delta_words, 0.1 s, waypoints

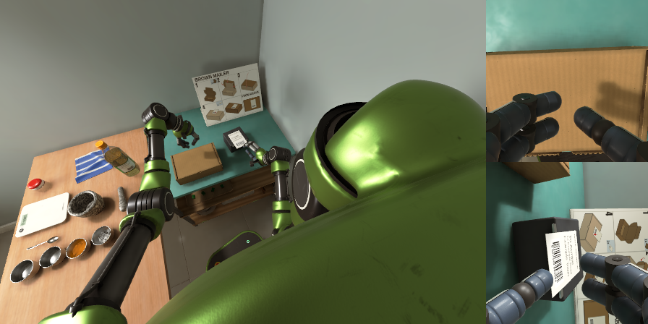R 23 737 511, -65 33 69, -16 -94 30, 22, tips 0 -20 145, 12 19 146, -12 19 147. L -267 677 498, -2 100 6, 97 0 25, 10, tips 0 14 146, 12 -13 147, -12 -13 146. Base. Camera 1654, 0 87 50, 100 0 0

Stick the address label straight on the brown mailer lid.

R right 2 away 2 tipright 1t500500500i500500500m500500500 L right 1 tipaway 0 close 1t500499500i500499500m500500500 B500500500
